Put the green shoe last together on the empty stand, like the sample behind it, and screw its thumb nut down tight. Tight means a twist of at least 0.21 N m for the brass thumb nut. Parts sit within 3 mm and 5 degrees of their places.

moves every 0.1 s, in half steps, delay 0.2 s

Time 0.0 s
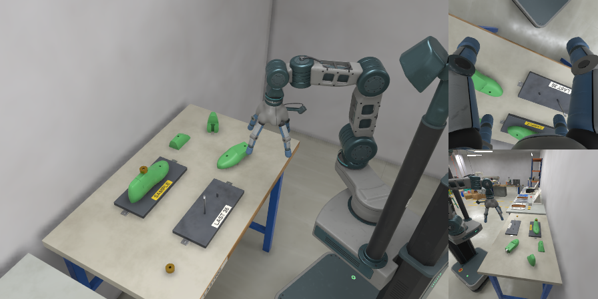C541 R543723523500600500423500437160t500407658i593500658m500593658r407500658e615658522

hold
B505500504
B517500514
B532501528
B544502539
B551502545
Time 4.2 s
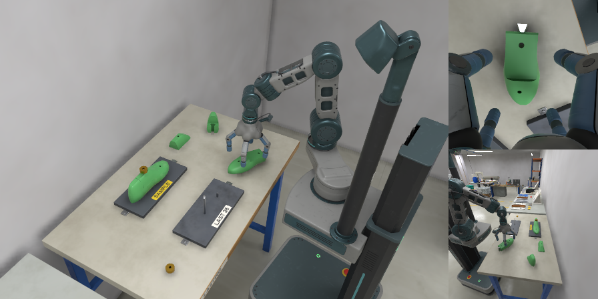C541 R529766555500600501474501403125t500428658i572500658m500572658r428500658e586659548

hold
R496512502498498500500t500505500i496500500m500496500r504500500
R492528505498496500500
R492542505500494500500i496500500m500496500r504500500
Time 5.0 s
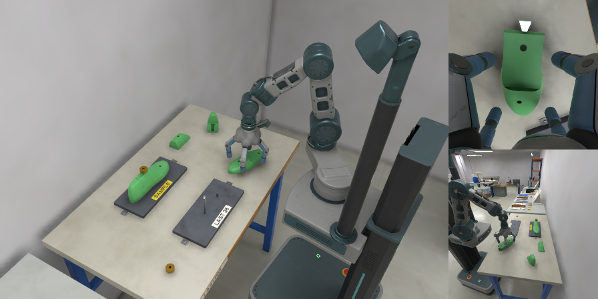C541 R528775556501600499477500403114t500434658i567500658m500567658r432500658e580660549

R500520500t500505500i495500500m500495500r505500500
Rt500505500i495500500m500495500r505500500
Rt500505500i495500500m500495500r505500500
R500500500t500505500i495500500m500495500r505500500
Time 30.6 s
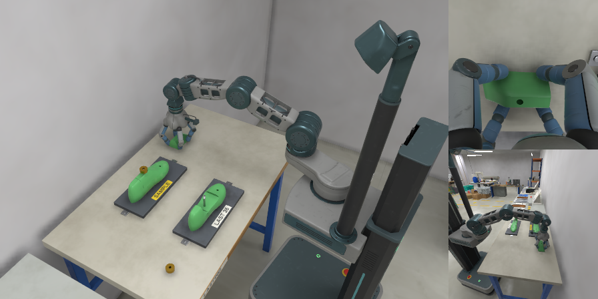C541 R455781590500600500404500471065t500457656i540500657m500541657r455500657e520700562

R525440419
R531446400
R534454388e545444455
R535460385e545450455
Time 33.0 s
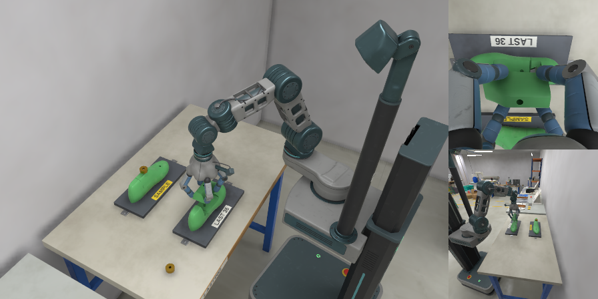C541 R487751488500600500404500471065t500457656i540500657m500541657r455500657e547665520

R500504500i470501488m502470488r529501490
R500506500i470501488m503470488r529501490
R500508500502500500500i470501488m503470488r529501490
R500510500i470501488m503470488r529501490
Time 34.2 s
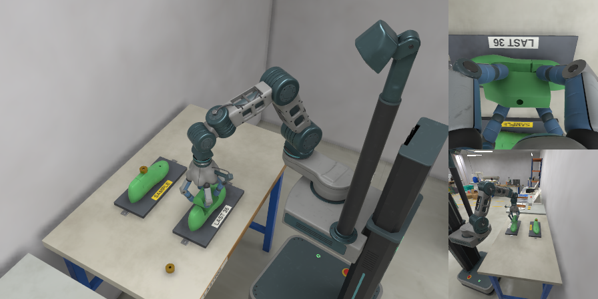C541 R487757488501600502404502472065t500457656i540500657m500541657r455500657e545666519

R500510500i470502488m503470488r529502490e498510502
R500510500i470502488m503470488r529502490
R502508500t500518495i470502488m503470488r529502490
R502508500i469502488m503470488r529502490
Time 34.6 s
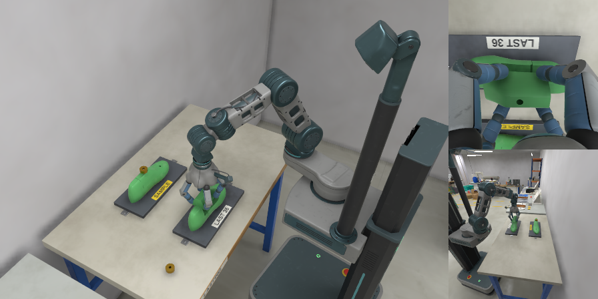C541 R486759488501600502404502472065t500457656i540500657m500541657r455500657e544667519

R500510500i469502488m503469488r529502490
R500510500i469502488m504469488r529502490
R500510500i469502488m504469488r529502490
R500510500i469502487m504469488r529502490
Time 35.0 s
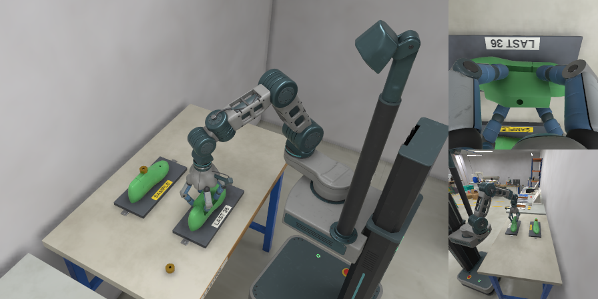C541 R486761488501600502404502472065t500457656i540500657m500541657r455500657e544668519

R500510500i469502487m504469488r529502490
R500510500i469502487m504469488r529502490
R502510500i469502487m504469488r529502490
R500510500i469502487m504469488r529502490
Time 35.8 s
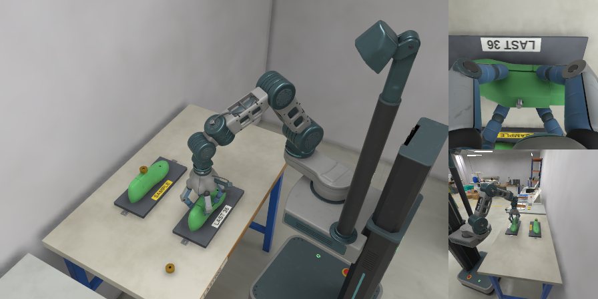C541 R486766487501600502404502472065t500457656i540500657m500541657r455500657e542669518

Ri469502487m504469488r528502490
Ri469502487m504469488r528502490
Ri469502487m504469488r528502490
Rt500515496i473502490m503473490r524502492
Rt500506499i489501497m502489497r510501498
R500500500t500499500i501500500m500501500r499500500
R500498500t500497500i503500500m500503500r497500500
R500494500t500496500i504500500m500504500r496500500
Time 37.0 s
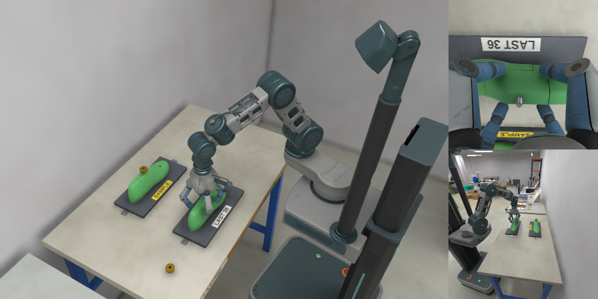C541 R486765487501600502404502472079t500450657i547500657m500548657r449500657e543669518

R468452427500476500500
R460468410500466500500
R452486399498462500500
R452496395498462500500
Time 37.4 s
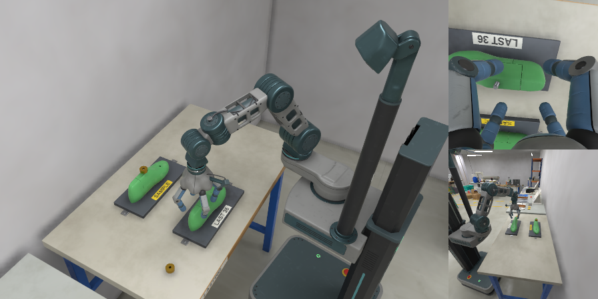C541 R482756478501600501407501463086t500448657i553500657m500553658r447500658e540669513

R452506395500462500500
R452516395498462502500
R454530398498462502500
R457544406498464502500
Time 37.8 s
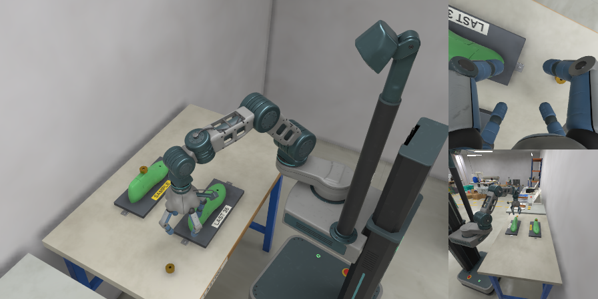C541 R471755454502600501424502435086t500448657i553500657m500553658r448500658e529676497

R465560423498468502500
R476572444498474502500
R487566469498486502500
R492552487e491530491
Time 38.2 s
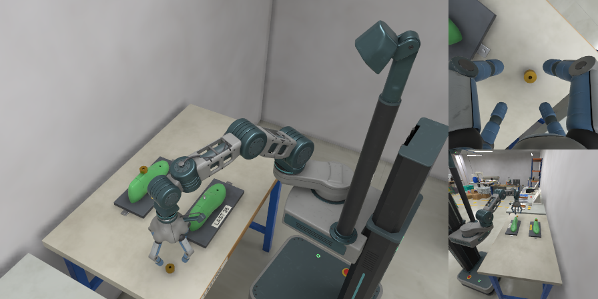C541 R463765435501600501442501418086t500448657i553500657m500553658r448500658e519687481

R498530498
R498510502498500502500
R500500500
hold
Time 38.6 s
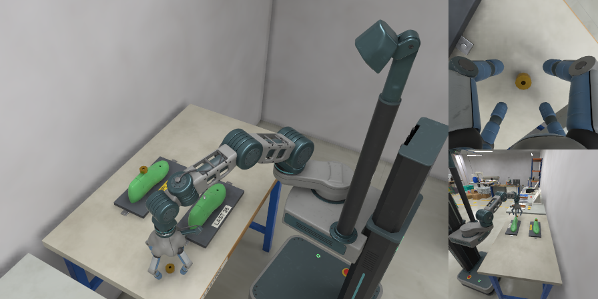C541 R461774433501600500445501416086t500448657i553500657m500553658r448500658e516694477

R500502500t500504500i497500500m500496500r504500500
R500518500t500512500i488500500m500488500r512500500
R502536500t500512500m500488500r512500500
R502536500t500512500i488500500m500487500r513500500
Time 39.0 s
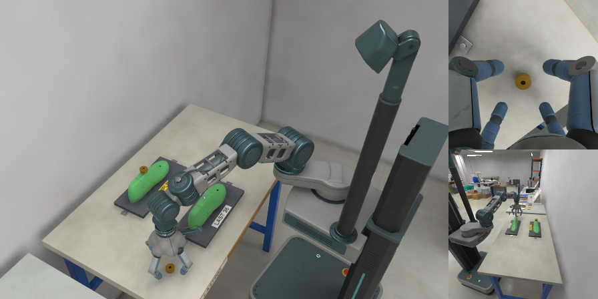C541 R461774432500600500446500416085t500448658i552500657m500553658r448500658e516694477

R500524500t500512500i488500500m500487500r513500500
R500510500500498500500t500512500i488500500m500487500r513500500
Rt500512500i488500500m500487500r513500500
Rt500513500i488500500m500487500r513500500
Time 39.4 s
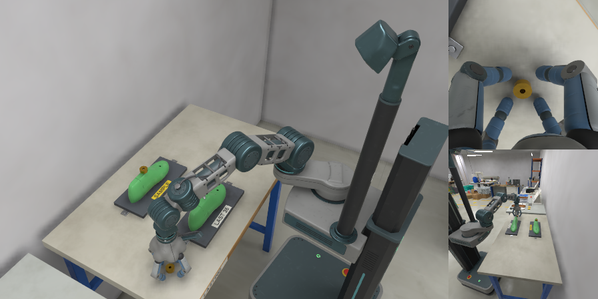C541 R461781432500600500446500416052t500465658i537500657m500536658r464500658e515696476

Rt500513500i488500500m500487500r513500500
Rt500506500i488500500m500494500r506500500
Rt500500499i495500500m500499499r501500499
Rt500504498i499500499m500495498r505500498
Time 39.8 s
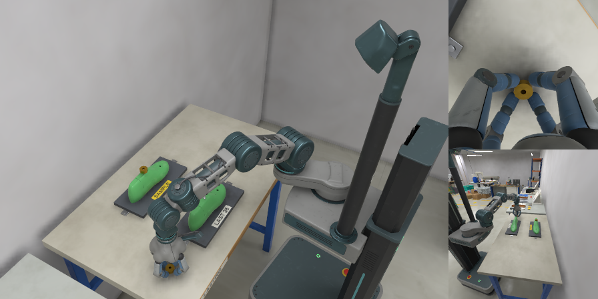C541 R461781432500600500446500416024t500479658i523500658m500523659r478500659e515697476

Rt500508497i494500496m500489495r512500495
Rt500511496i490500495m500485494r515500494
Ri489500495
Ri489500495r514500494
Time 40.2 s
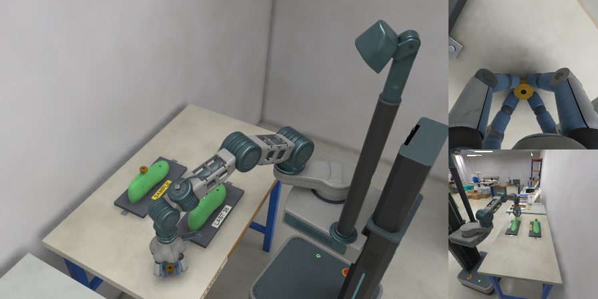C541 R461781432500600500446500416024t500480658i522500658m500522658r478500658e515697476

R500486502t500510496m500485494
R500468502i489500495
R503444510i488500494m500485493r515500493
R508422517500498500500t500511495i487500494m500484492r516500492
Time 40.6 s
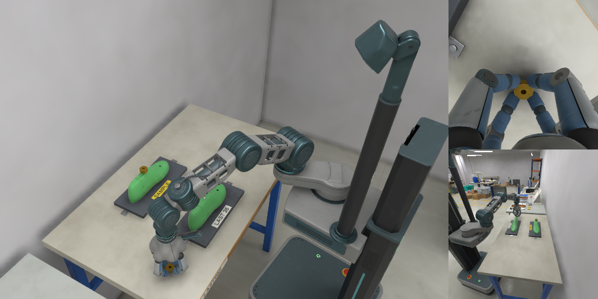C541 R461779432500600500446500416023t500480658i521500657m500522658r479500658e515696476

R516412534500472500500t500512494i486500493m500482491r517500491
R524414550500438500500i485500493r518500491
R530428567502420500500
R535442577502414500500
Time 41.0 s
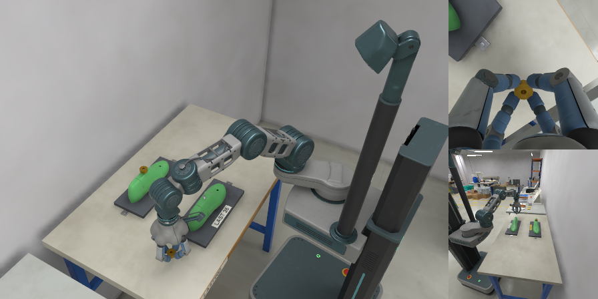C541 R464764438500600499459499409022t500481658i521500657m500522658r479500658e519688481

R538458584502412498500e542464574
R540470592500412498500
R543480596500414498500
R543484594502414498500
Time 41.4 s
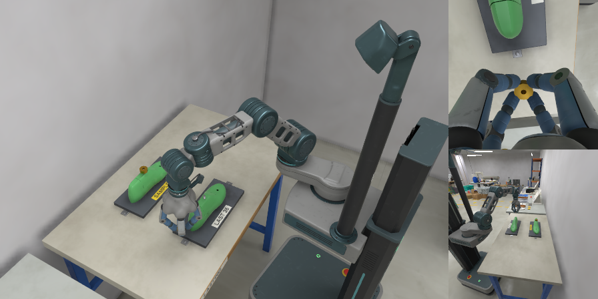C541 R470753452499600500513500401022t500481658i521500657m500522658r479500658e527678495

R542488592502414500500
R542492592500414500500
R538498586500424498500
R532504573502434498500
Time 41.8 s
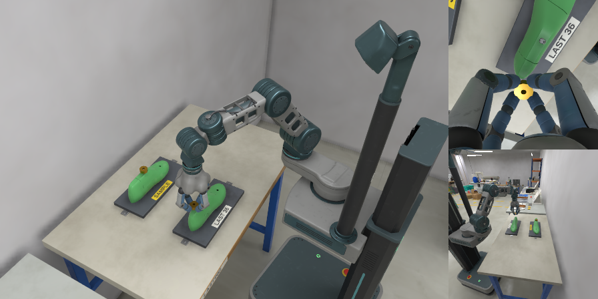C541 R479750471500600500569500428022t500481658i521500657m500522658r479500658e538671511

R522510550502456498500
R515514530500476500500
R508512515
hold
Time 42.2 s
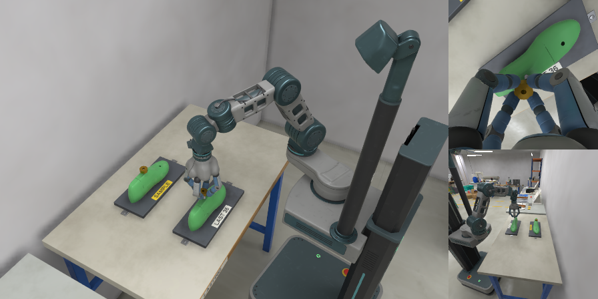C541 R486751488500600500595500469022t500481658i521500657m500522658r479500658e547667521

hold
hold
R498500500502500500500
R498502500
R498504498
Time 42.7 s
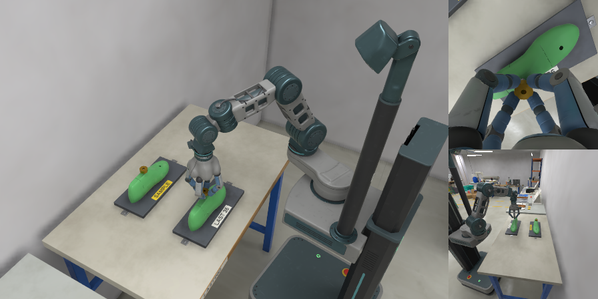C541 R487752489500600500596500471022t500481658i521500657m500522658r479500658e548667522

R500506500
R500506500
R502508500
R502508500
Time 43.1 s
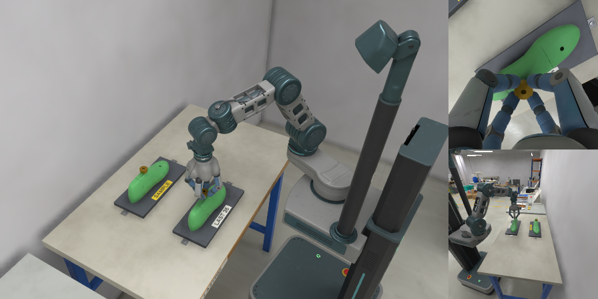C541 R487753489500600501596500471022t500481658i521500657m500522658r479500658e547667521

R500508500
R500508500
R500506500
R500504500
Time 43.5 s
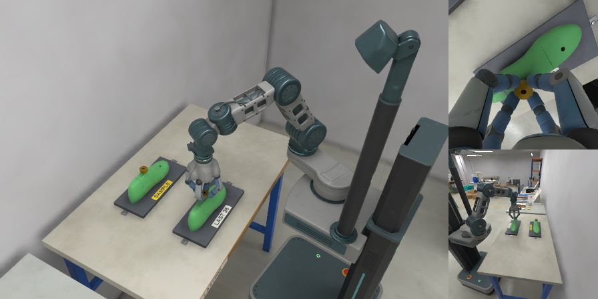C541 R487755489500600501596500471022t500481658i521500657m500522658r479500658e547668521

hold
hold
R500502502500522500500i484500492m499480490r519500491
R500502502500550500500t500513494i482500491m499479489r520500490
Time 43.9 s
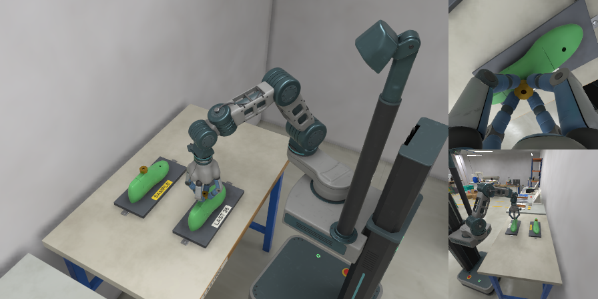C541 R487756489500600501596500471022t500481658i521500657m500522658r479500658e547668521

R500502502500580500500m499479489
R500502502500602500500m499479489
R500502502500612500500e500506502
R502502502500616498500
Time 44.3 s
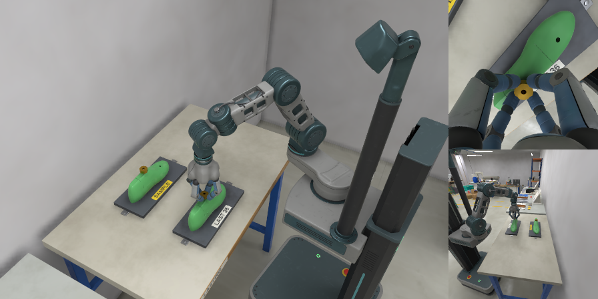C541 R487756489500600500581500441022t500481658i521500657m500522658r479500658e547668521

R502502502500616498500
R502502502500616500500
R502502502500614500500
R502502502500614498500
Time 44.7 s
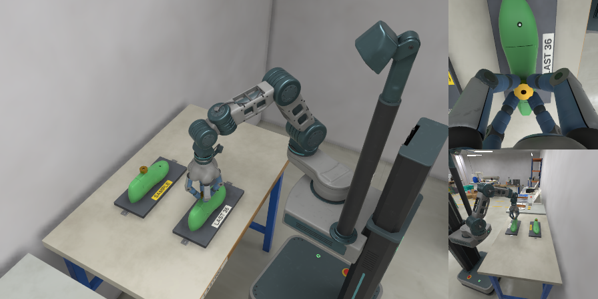C541 R487756489501600499510499401022t500481658i521500657m500522658r479500658e547668522

R502502502500616498500
R502502502500616498500
R502502500500614500500
R502502500500614498500
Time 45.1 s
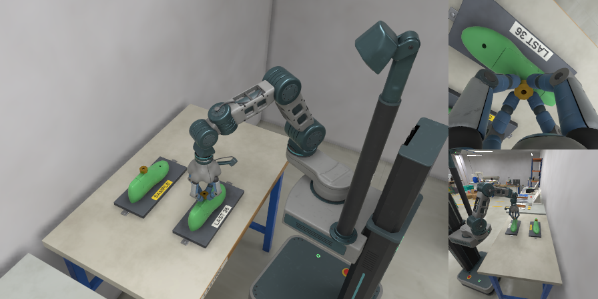C541 R487756489500600499432499426022t500481658i521500657m500522658r479500658e547667522

R502502500500616498500m499479489e500504502
R502502500500616498500m499479489
R502502500500614500500m499479489
R502502498500614500500m499479489
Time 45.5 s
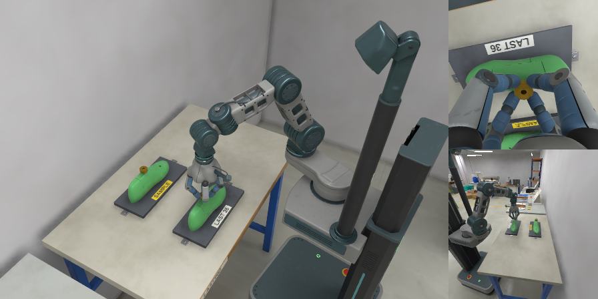C541 R487756489500600499400500491022t500481658i521500657m500522658r479500658e547667522

R502502498500614500500m499479489
R500502498500614500500m499479489
R500502500500614500500m499479489
R500502500500614500500m499479489
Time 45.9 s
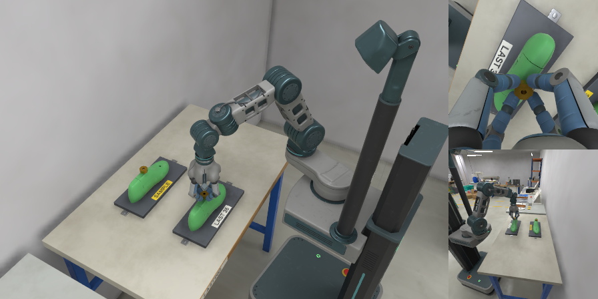C541 R487756488499600500435500576022t500481658i521500657m500522658r479500658e547666521

R500502500500614500500m499479489
R500502500500616500500m499479489e498506500
R500502500500616500500m499479489
R500502500500606500500m498479489
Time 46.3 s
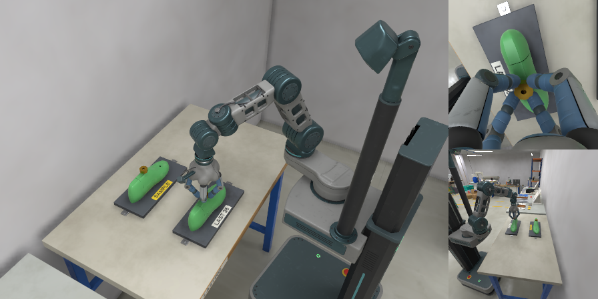C541 R487756488499600501513500599022t500481658i521500657m500521658r479500658e547666520

R500502500500568500500m498479489
R500502500m498479489
Rm498479489
Rm498479489
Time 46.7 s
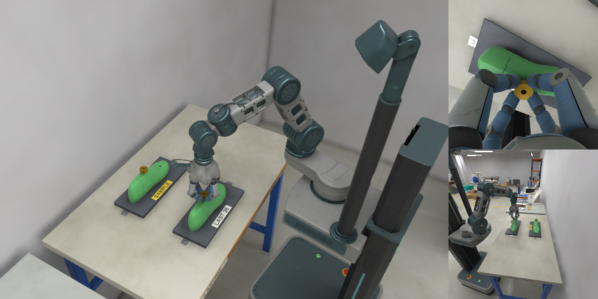C541 R487756488500600501575500566022t500481658i521500657m500521658r479500658e547666520

R500500500500500500500m498479489
Rm498479489
Rm498479489
Rm498479489
Rt500511495i485500492m499482491r517500492
R500502500500496500500t500505498i493500497m499492497r507500497
R500502500500490500500t500499500i501500500m500501500r499500500
R500500502500456500500t500497500i503500500m500503500r497500500
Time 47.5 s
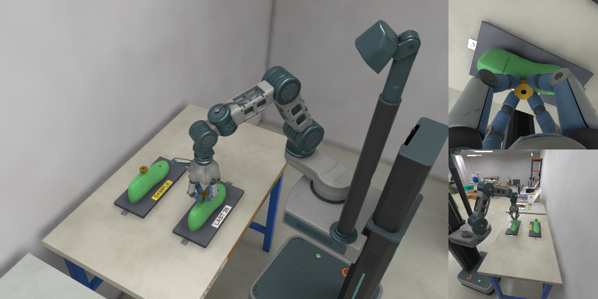C541 R487756488500600501576500565022t500480658i521500657m500522658r479500658e547666520

R502498502498412500500t500495500i505500500m500505500r495500500
R502498502498388500500t500490499i510500500m500509499r491500499
R502498502500384500500t500491499i508500500m500507499
R500498500500384500500t500494499i504500500m500503499r496500499
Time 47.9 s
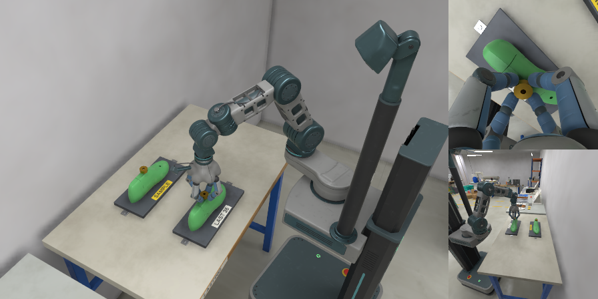C541 R487756489500600500541500591030t500476658i525500657m500525658r475500658e547666521

R500498500500384500500t500499500
R500500502500384500500t500501500i499500500r501500500
R500500500500382500500t500502500
R500500498500382500500
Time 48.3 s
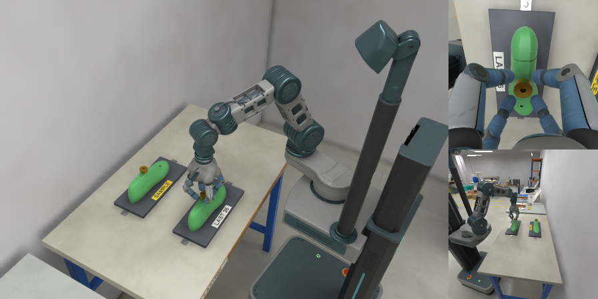C541 R487755489500600500458500591042t500469657i530500657m500530657r470500657e547666521

R500500500500384500500
R500500500500384500500e500506502
R500500500500384500500
R500500500500384500500
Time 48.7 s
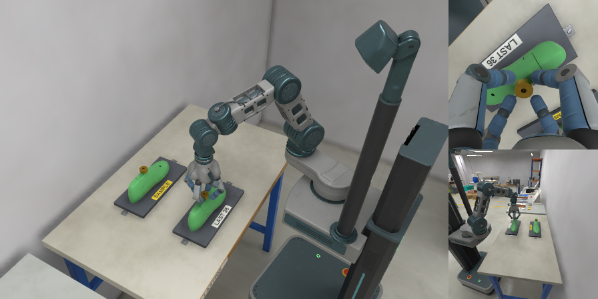C541 R487755489500600500404500528041t500471657i530500657m500530657r470500657e547666521

R500500500500384500500
R500500500500384500500
R500500500500384500500
R500500500500382500500
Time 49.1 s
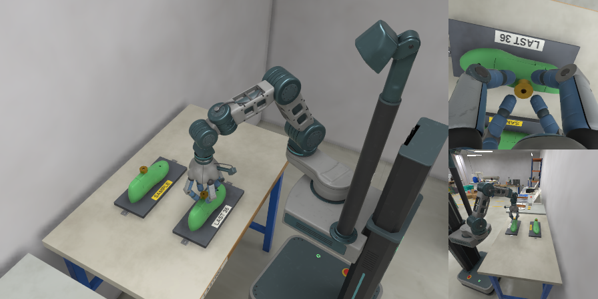C541 R487755489500600500411500455040t500471657i530500657m500530657r470500657e547667521

R500500500500382502500
R500500500500384502500e504504502
R500498500500384500500
R500498500500384500500
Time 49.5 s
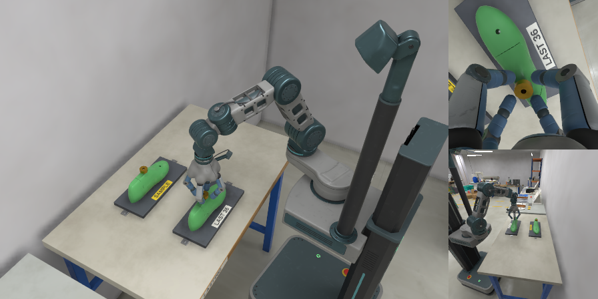C541 R487756489500600500487500401040t500471657i530500657m500530657r470500657e547667521

R500500500500384500500
R502500500500384500500
R500500500500384500500
R500500500500384502500
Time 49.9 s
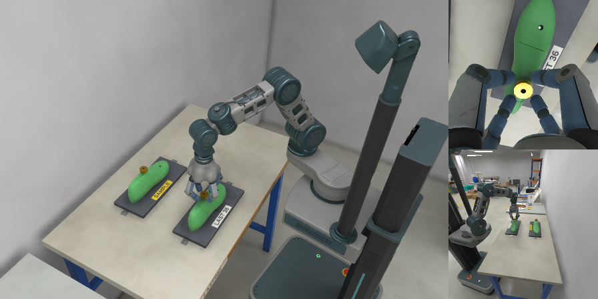C541 R487755489500600500567499425040t500471657i530500657m500530657r470500657e547667522

R500500500500386502500
R500500500500422500500
R500500500500468500500
hold
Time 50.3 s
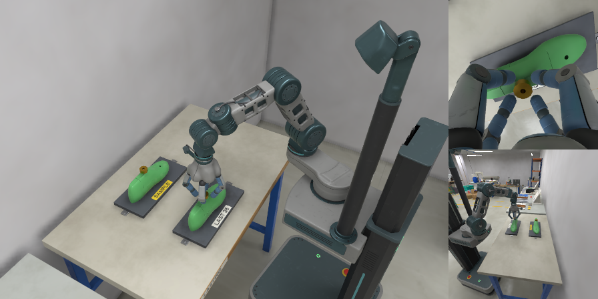C541 R487755489500600500600500498040t500471657i530500657m500530657r470500657e547667522

hold
R500500500500502500500t500502500i497500500m500497500r503500500
R500500500500504500500t500511500i488500500m500488500r512500500
R500500500500508500500r512500500
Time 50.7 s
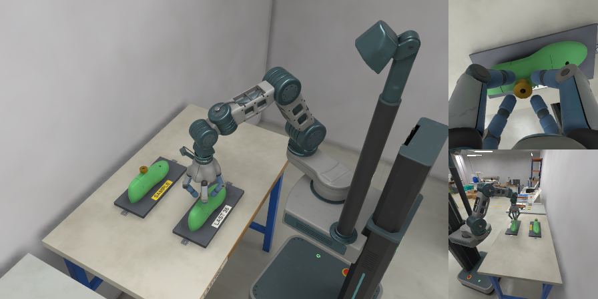C541 R487755489500600500600500505040t500471657i530500657m500530657r470500657e547667522

R500500502500520500500i492500500r508500500
R500500502500556500500t500502498i496500497m500495497r505500497e502506504
R500502500500594500500t500505497i491500495m500491495r510500494
R500502500500612500500t500508495i486500492m500485492r516500491
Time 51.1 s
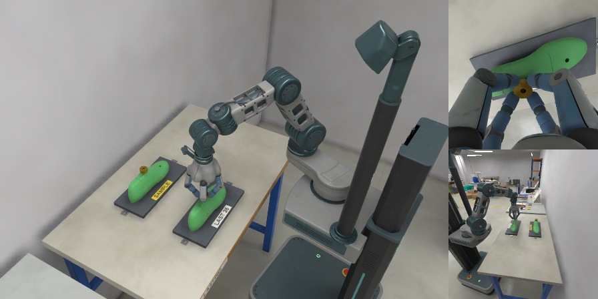C541 R487755489500600500600500492024t500479658i522500658m500522658r478500659e547667522

R500500500500616500500t500510495i485500492m500484492r517500491
R500498502500616500500i484500492m500484492r517500491
R500498502500616500500
R500498500500616498500
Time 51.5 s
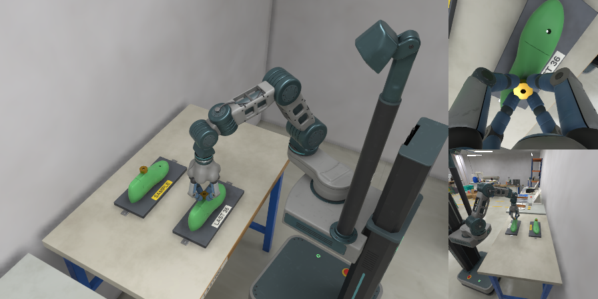C541 R487756489500600500563500422023t500479656i520500657m500521657r479500657e547668522

R500498502500616498500
R500498502500616500500
R500498502500616500500e502506504
R500498502500616500500
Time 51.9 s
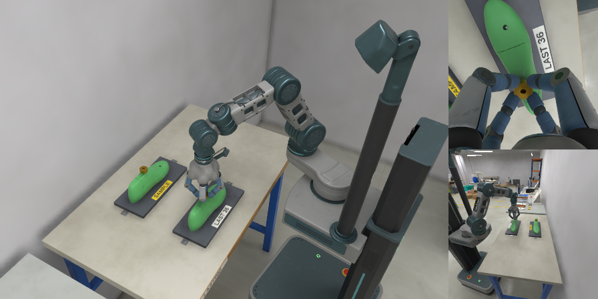C541 R487756489500600500483500401022t500479656i520500657m500521657r479500657e547667521

R500498502500616500500
R500498502500616500500
R500498502500616500500
R500498502500616498500
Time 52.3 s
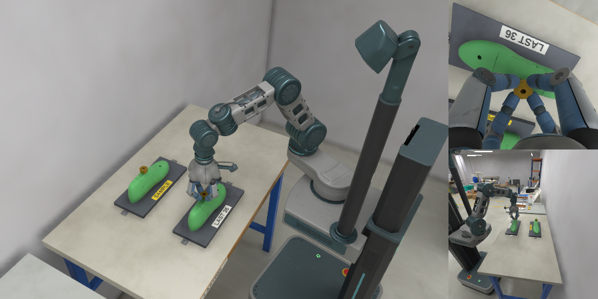C541 R487756488500600500415500448022t500479656i521500657m500521657r479500657e547668522

R500498502500616498500
R500498502500616500500
R500498502500616500500
R500498502500616500500
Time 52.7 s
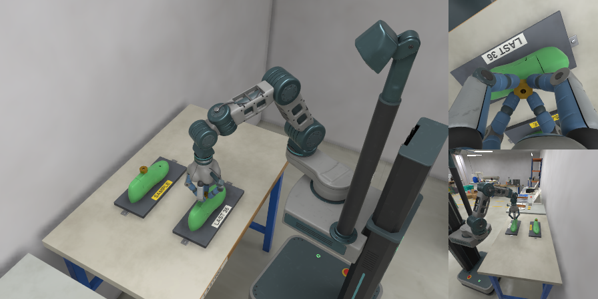C541 R487756488500600500405500530022t500479656i521500657m500521657r479500657e547667521

R500498502500618500500
R500498502500618500500
R500498502500616500500e500504502
R500498502500616500500
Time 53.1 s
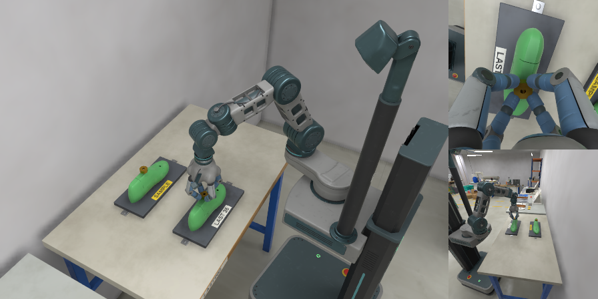C541 R487756489500600500451500587022t500479656i521500657m500521657r479500657e547666521

R500498502500616500500
R500498502500616500500
R500498502500608500500
R500498502500568500500
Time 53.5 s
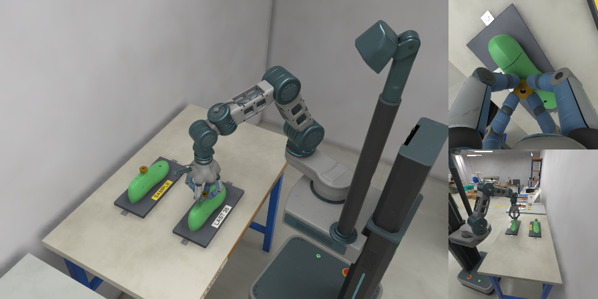C541 R487756489500600500543500590022t500479656i520500657m500521657r479500657e547666521

R500498502500526500500
hold
hold
R500498500500494500500t500507497i488499495m500488494r513499494
